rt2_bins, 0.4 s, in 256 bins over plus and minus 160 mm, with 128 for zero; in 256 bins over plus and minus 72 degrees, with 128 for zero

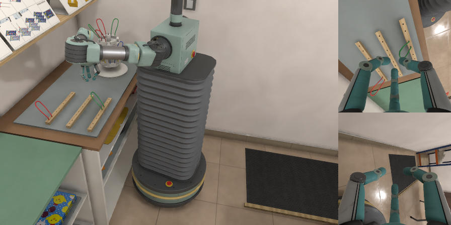R -90 -394 469, -63 -53 -57, -78 42 47, 45, tips 0 -31 147, 27 15 146, -27 16 147. L 410 261 970, 0 0 -100, -95 -31 0, 24, tips 0 20 147, 17 -10 147, -17 -10 147. Base. Camera -494 1366 1781, 29 -75 -60, -92 -39 5

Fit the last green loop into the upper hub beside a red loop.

0 128 128 128 128 128 128 174 128 128 128 128 128 128 128 128 128 125 136 106 128 128 125 212 128 128 128 128 128 128 128 128 128 128 128 128
